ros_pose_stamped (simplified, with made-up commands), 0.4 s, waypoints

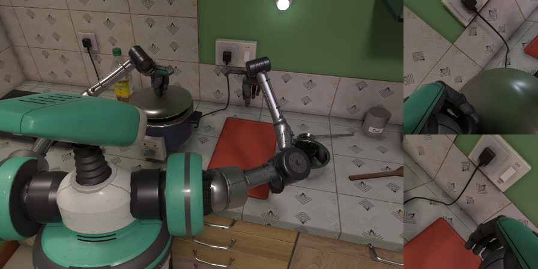R 547 -419 237, 1 0 -100, 100 -6 1, 37, tips 15 21 124, 21 73 126, 4 73 125, -13 73 122, -28 75 109. L 603 -88 249, 6 10 -99, -90 43 -1, 15, tips 15 -28 124, 21 -58 125, 4 -59 125, -12 -56 121, -27 -57 110. Base. Camera -441 -244 879, 78 0 -63, -2 -100 -2
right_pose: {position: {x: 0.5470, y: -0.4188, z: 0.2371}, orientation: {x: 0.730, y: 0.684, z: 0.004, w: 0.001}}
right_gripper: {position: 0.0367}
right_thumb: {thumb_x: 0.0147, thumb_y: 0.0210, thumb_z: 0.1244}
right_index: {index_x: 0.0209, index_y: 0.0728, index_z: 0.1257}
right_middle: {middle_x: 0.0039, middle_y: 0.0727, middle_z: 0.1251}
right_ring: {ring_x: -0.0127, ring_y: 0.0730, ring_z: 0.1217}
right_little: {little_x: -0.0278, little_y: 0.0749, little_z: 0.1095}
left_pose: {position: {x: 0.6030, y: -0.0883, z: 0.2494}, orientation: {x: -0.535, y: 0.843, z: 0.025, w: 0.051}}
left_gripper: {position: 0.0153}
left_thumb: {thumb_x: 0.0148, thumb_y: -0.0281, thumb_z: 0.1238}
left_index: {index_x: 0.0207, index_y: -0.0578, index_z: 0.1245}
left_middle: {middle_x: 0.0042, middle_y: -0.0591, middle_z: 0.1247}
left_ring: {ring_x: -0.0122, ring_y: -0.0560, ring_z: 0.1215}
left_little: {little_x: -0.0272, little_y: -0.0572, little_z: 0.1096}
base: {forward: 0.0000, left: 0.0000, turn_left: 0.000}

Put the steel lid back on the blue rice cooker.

right_pose: {position: {x: 0.5461, y: -0.4187, z: 0.2373}, orientation: {x: 0.730, y: 0.683, z: 0.003, w: 0.002}}
right_gripper: {position: 0.0366}
right_thumb: {thumb_x: 0.0149, thumb_y: 0.0211, thumb_z: 0.1244}
right_index: {index_x: 0.0209, index_y: 0.0730, index_z: 0.1257}
right_middle: {middle_x: 0.0040, middle_y: 0.0727, middle_z: 0.1251}
right_little: {little_x: -0.0277, little_y: 0.0751, little_z: 0.1095}
left_pose: {position: {x: 0.6042, y: -0.0893, z: 0.2244}, orientation: {x: -0.535, y: 0.843, z: 0.022, w: 0.052}}
left_gripper: {position: 0.0009}
left_thumb: {thumb_x: 0.0128, thumb_y: -0.0346, thumb_z: 0.1223}
left_index: {index_x: 0.0204, index_y: -0.0576, index_z: 0.1245}
left_middle: {middle_x: 0.0041, middle_y: -0.0535, middle_z: 0.1222}
left_ring: {ring_x: -0.0122, ring_y: -0.0534, ring_z: 0.1199}
left_little: {little_x: -0.0271, little_y: -0.0580, little_z: 0.1096}
base: {forward: 0.0001, left: 0.0001, turn_left: 0.000}
